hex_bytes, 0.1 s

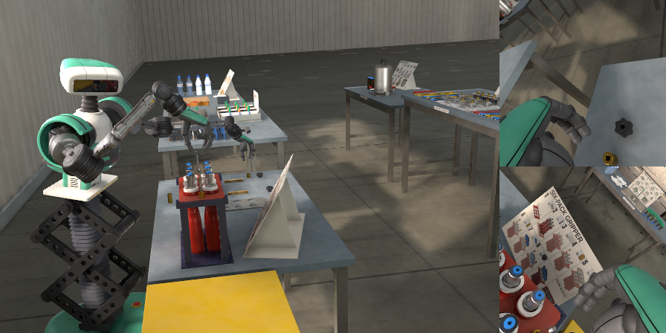R -190 389 1598, -1 100 -1, 92 1 39, 32, tips 15 23 124, 23 70 125, 7 70 126, -10 40 66, -22 39 60. L -51 686 2519, -1 100 -1, -64 -2 -77, 38, tips 15 -20 124, 23 -73 126, 7 -73 125, -10 -40 67, -21 -39 60. Base. Camera 799, -2 28 96, 100 5 0

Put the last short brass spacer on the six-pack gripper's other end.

800800800800800800A978008008008008008008008008008008008008008008007F77D28628037FD7E79B8800800800800800800800800800800800800800800800800800800
